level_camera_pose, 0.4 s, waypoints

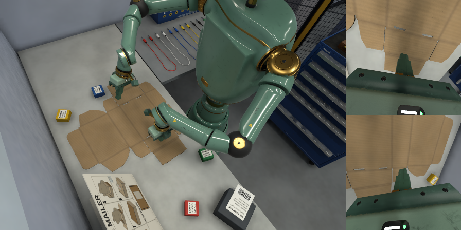R -177 825 615, -23 93 -29, -53 -37 -76, 0. L 32 890 438, 1 100 1, 81 -1 59, 0. Base. Camera 945, 8 84 54, 100 -10 0
R456706404477593471447463424000 L508723360501600501581499559000 B500500500

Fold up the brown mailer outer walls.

R456716418490599490428486432000 L507731360500600501581499559000
